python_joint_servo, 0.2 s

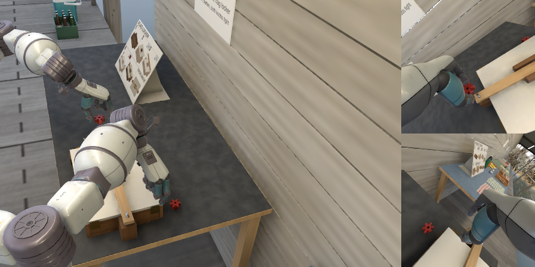R joints 143 41 -99 100 -106 113 -55, 783 -253 156, -1 0 -100, 28 -96 0, 34, tips 21 20 153, 21 96 155, 9 54 93. L joints 141 56 -89 125 70 -83 71, 683 166 177, 0 0 -100, -100 -1 0, 17, tips 22 -32 153, 23 -82 155, 9 -56 78. Torso joints 287. Base. Camera 553 -1040 1050, 33 71 -62, 93 -37 7
right.servo_j([2.495, 0.723, -1.734, 1.745, -1.854, 1.980, -0.958])
right.gripper.move(0.034)
right.move_thumb(0.021, 0.020, 0.153)
right.move_index(0.021, 0.096, 0.155)
right.move_middle(0.009, 0.054, 0.093)
left.servo_j([2.466, 0.972, -1.558, 2.185, 1.220, -1.457, 1.234])
left.gripper.move(0.017)
left.move_thumb(0.022, -0.032, 0.153)
left.move_index(0.023, -0.082, 0.155)
left.move_middle(0.009, -0.056, 0.078)
torso.move(0.287)
base.move(0.000, 0.000, 0.000)

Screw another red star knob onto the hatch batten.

right.servo_j([2.554, 0.602, -1.844, 1.601, -1.738, 1.970, -0.815])
right.move_thumb(0.021, 0.021, 0.153)
right.move_index(0.021, 0.095, 0.155)
right.move_middle(0.008, 0.054, 0.093)
left.servo_j([2.468, 0.973, -1.556, 2.185, 1.224, -1.458, 1.233])
left.gripper.move(0.002)
left.move_thumb(0.023, -0.045, 0.150)
left.move_index(0.025, -0.070, 0.151)
left.move_middle(0.009, -0.056, 0.079)
torso.move(0.285)
